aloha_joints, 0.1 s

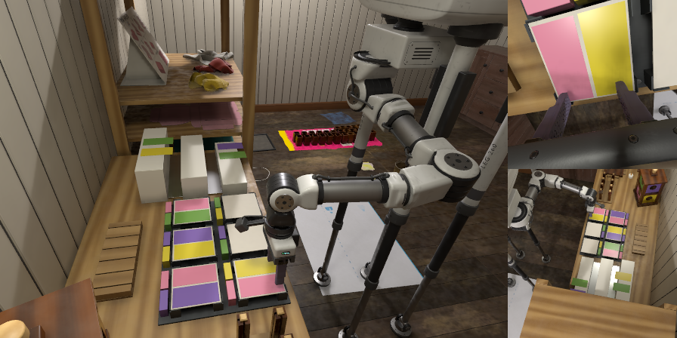R joints -98 81 96 107 -76 -87 -11, 589 340 54, 0 6 -100, 1 -100 -6, 62. Torso joints 665. Base. Camera 753 798 659, -18 -82 -55, -98 19 4
[-1.703, 1.412, 1.682, 1.865, -1.328, -1.518, -0.194, 0.56, 0.665, 0.000, 0.000, 0.000]

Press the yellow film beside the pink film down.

[-1.702, 1.404, 1.694, 1.849, -1.308, -1.507, -0.181, 0.56, 0.665, 0.000, 0.000, 0.000]
